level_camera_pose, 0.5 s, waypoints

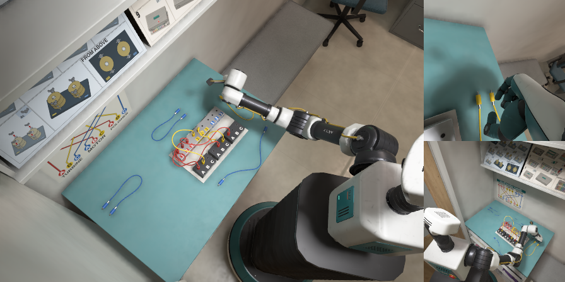R 131 1206 781, 3 99 -17, -6 17 98, 14, tips 17 27 106, 17 67 108, 6 43 75, -10 40 66, -22 39 59. Base. Camera 1272, 5 91 41, 100 -5 0
R533802445503599483494517598014t500500500i500500500m500500500r500500500l500500500 B500500500

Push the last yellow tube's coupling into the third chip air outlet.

R531803445492599493521508597014m500500501l500500499
